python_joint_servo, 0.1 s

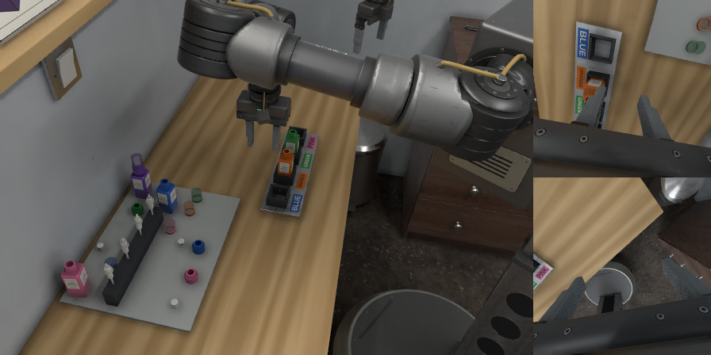R joints 107 33 -112 99 -75 12 155, 541 -265 203, 0 0 -100, 0 -100 0, 110. L joints 101 31 -113 110 -71 3 106, 493 227 144, 0 0 -100, 88 48 0, 47. Torso joints 766. Base. Camera -69 847 815, 48 -55 -68, -73 -68 3
right.servo_j([1.869, 0.578, -1.955, 1.726, -1.317, 0.213, 2.698])
right.gripper.move(0.110)
left.servo_j([1.761, 0.547, -1.968, 1.915, -1.238, 0.052, 1.842])
left.gripper.move(0.047)
torso.move(0.766)
base.move(0.000, 0.000, 0.000)

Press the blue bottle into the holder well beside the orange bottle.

right.servo_j([1.868, 0.579, -1.956, 1.726, -1.316, 0.212, 2.697])
left.servo_j([1.774, 0.637, -2.009, 1.794, -1.228, 0.087, 1.608])
